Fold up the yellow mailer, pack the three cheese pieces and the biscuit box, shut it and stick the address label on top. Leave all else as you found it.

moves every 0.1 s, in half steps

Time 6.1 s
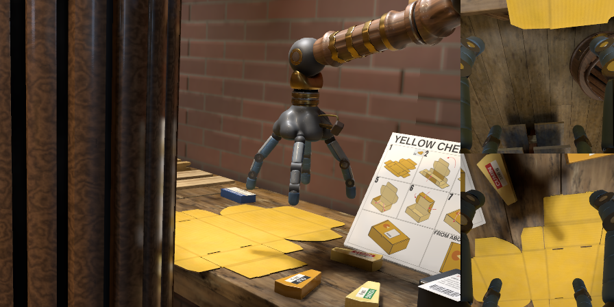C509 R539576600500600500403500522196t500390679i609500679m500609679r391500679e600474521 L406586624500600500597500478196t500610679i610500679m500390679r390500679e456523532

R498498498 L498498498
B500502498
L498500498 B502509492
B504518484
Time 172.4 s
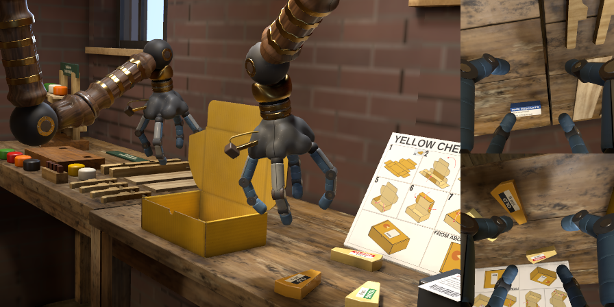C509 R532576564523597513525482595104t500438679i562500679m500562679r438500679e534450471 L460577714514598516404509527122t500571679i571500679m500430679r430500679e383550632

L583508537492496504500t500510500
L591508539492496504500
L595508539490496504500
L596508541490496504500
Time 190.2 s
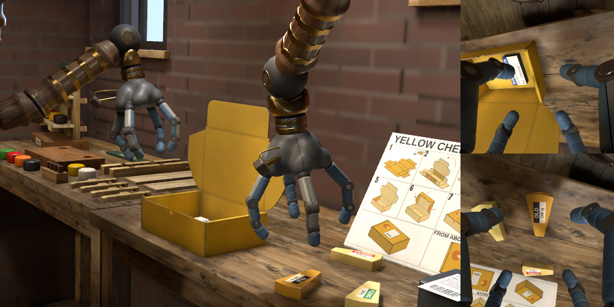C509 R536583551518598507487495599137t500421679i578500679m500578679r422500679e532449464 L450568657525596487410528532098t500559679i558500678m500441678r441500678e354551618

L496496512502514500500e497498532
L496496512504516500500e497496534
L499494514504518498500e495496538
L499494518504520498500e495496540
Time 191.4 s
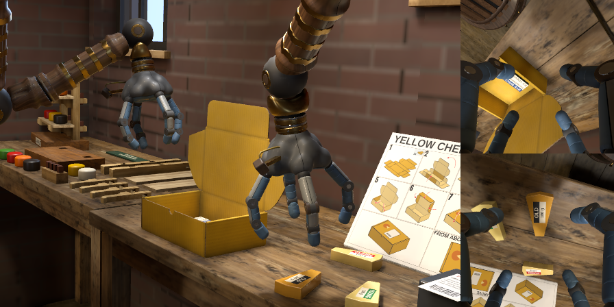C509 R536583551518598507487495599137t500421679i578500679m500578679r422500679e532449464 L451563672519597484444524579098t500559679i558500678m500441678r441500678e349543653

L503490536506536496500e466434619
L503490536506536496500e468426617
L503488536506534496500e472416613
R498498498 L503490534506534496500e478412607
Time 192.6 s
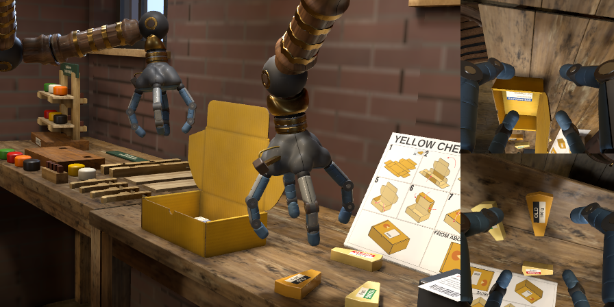C509 R536583551518598507487495599137t500421679i578500679m500578679r422500679e532449464 L455558690513598484503516599098t500559679i558500678m500441678r441500678e343510696

hold
hold
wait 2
R500500498 L498498496
hold
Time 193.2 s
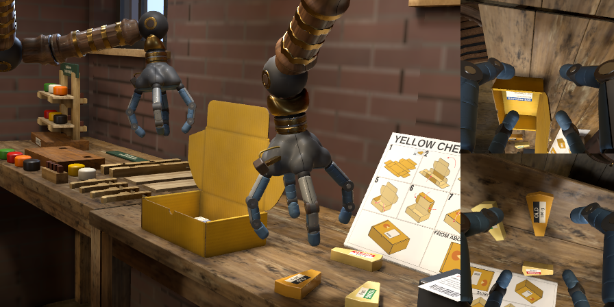C509 R536583551518598507487495599137t500421679i578500679m500578679r422500679e532449464 L455558690513598484502516599098t500559679i558500678m500441678r441500678e343511696

hold
R500516498498500504500t500502500i498500500m500498500r502500500e496526494 L500500498
R502536498496500510500t500506500i495500500m500495500r505500500e494546496
R506564498495500516500e499558516
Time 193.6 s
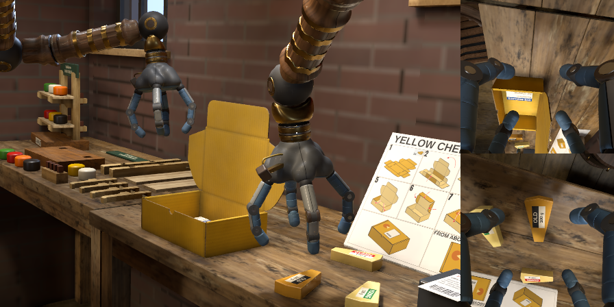C509 R537588550513599505488496599132t500425679i576500679m500576679r424500679e531454463 L455559690513598484502516599098t500559679i558500678m500441678r441500678e343511696

R510582500493498520500t500505500i495500500m500495500r505500500e497574524
R506584500493498520500t500504500i495500500m500495500r505500500e493580524
R502574500495500514500t500505500i495500500m500495500r505500500e487578518
R500558500496500506500t500505500i495500500m500495500r505500500e480574507 L496498498
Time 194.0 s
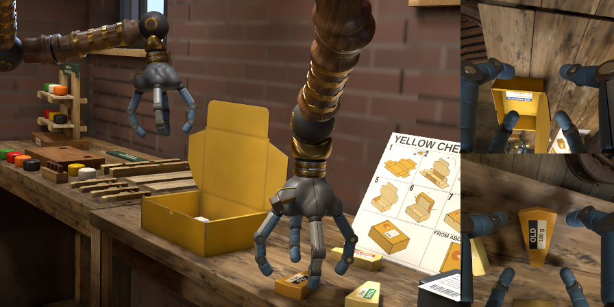C509 R538604551500600501487499599122t500430679i571500679m500571679r429500679e529470467 L455559690513598484502516599098t500559679i558500678m500441678r441500678e343511696

R498540498t500505500i495500500m500495500r505500500
R498520498t500505500i495500500m500495500r505500500
Rt500505500i495500500m500495500r505500500
Rt500505500i495500500m500495500r505500500
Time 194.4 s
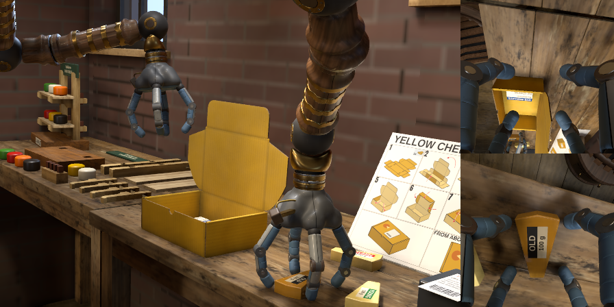C509 R538610550500600500487500599109t500436679i565500679m500565679r435500679e527477468 L454559690513598484502516599098t500559679i558500678m500441678r441500678e343511696

Rt500505500i495500500m500495500r505500500
Rt500505500i495500500m500495500r505500500
Rt500505500i495500500m500495500r505500500
Rt500505500i495500500m500495500r505500500
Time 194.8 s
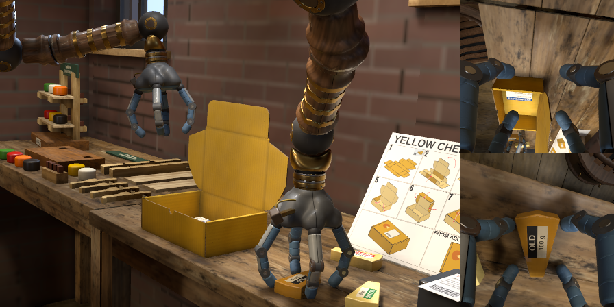C509 R538610551500600500487500599098t500442679i559500679m500559679r441500679e527477468 L455559690513598484502516599098t500559679i558500678m500441678r441500678e343511696

Rt500505500i495500500m500495500r505500500
Rt500505500i495500500m500495500r505500500
Rt500505500i495500500m500495500r505500500
Rt500505500i495500500m500495500r505500500
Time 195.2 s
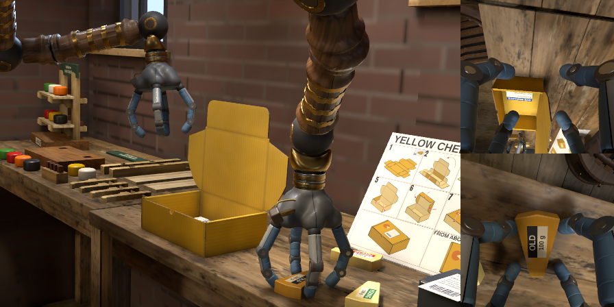C509 R538610551500600500487500599086t500449679i554500679m500554679r446500679e527477468 L455559690513598484502516599098t500559679i558500678m500441678r441500678e343511696

Rt500505500i495500500m500495500r505500500
Rt500505500i495500500m500495500r505500500
Rt500499500i499500500m500495500r505500500
Rt500499500m500495500r505500500
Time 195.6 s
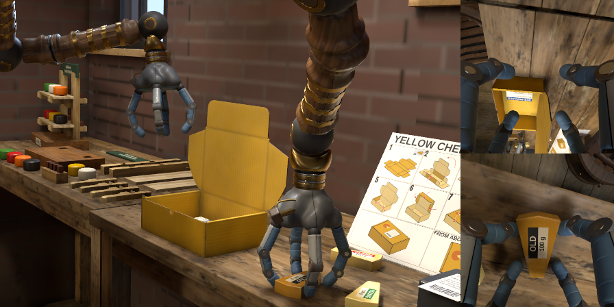C509 R538610551500600500487500599078t500451679i551501679m500548679r452500679e527477468 L455559690513598484502516599098t500559679i558500678m500441678r441500678e343511696

Ri501499500m500495500r505500500
Rm500495500r505500500
Rm500495500r505500500
Rm500495500r505500500
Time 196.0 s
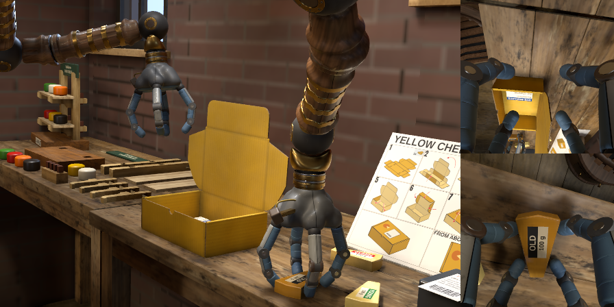C509 R538610551500600500487500599073t500450679i552500679m500542679r458500679e527477468 L455559690513598484502516599098t500559679i558500678m500441678r441500678e343511696

Rm500495500r505500500
Rm500495500r505500500
Rm500495500r505500500
Rm500495500r505500500
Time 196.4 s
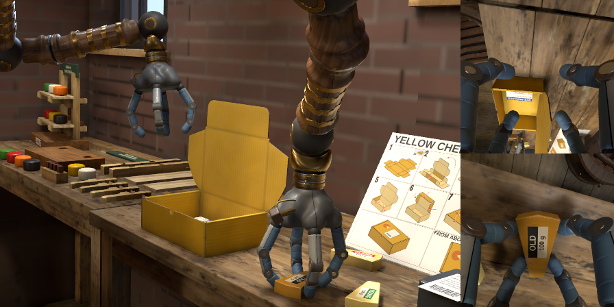C509 R538610551500600500487500599067t500450679i552500679m500537679r463500679e527477468 L455559690513598484502516599098t500559679i558500678m500441678r441500678e343511696

Rm500495500r505500500
Rm500495500r506500500
Rt500503499i495500499m500496498r504500498
Rt500507498i490500497m499492496r508500496
